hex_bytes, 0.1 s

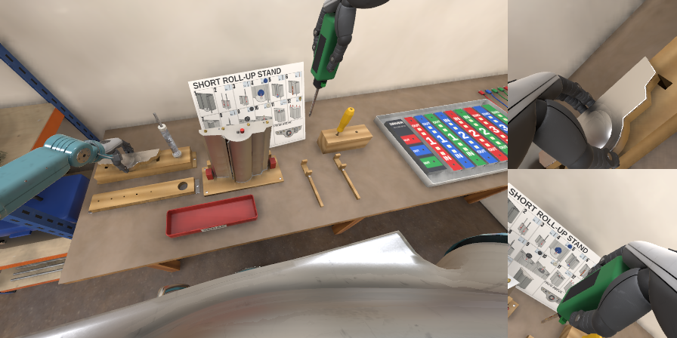R 148 194 400, 0 100 0, -20 0 98, 36, tips 16 20 124, 23 71 126, 6 71 125. L -464 558 399, 0 100 1, 19 1 -98, 64, tips 15 -9 125, 23 -89 125, 6 -88 125. Base. Camera 623, 0 84 55, 100 0 0

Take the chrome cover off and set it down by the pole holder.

800800800800800800C6E8008008008008008008008008008008008008008008007B37CF92D8A581475182F80775383F800800800
